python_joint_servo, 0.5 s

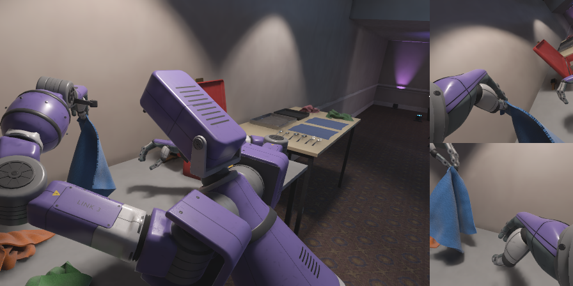R joints 131 94 -94 122 88 -20 36, 535 -279 148, 37 56 -74, 91 -3 42, 40, tips 15 19 124, 21 74 126, 4 75 126, -13 75 121. L joints 145 29 -75 84 97 -43 7, 620 -63 360, 33 -47 -82, -47 67 -57, 0, tips 16 -40 125, 22 -53 126, 4 -50 127, -12 -47 122. Torso joints 252. Base. Camera -120 612 604, 37 -87 -31, -91 -42 9
right.servo_j([2.288, 1.642, -1.637, 2.128, 1.534, -0.352, 0.627])
right.gripper.move(0.040)
right.move_thumb(0.015, 0.019, 0.124)
right.move_index(0.021, 0.074, 0.126)
right.move_middle(0.004, 0.075, 0.126)
right.move_ring(-0.013, 0.075, 0.121)
left.servo_j([2.524, 0.505, -1.307, 1.470, 1.687, -0.746, 0.128])
left.gripper.move(0.000)
left.move_thumb(0.016, -0.040, 0.125)
left.move_index(0.022, -0.053, 0.126)
left.move_middle(0.004, -0.050, 0.127)
left.move_ring(-0.012, -0.047, 0.122)
torso.move(0.252)
base.move(0.000, 0.000, 0.000)

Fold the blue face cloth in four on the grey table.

right.servo_j([2.266, 1.664, -1.641, 2.140, 1.604, -0.336, 0.734])
right.move_middle(0.004, 0.074, 0.126)
right.move_ring(-0.013, 0.074, 0.121)
left.servo_j([2.423, 0.489, -1.150, 1.376, 1.940, -0.877, -0.245])
left.move_thumb(0.023, -0.087, 0.095)
left.move_index(0.019, -0.025, 0.110)
left.move_middle(0.006, -0.033, 0.116)
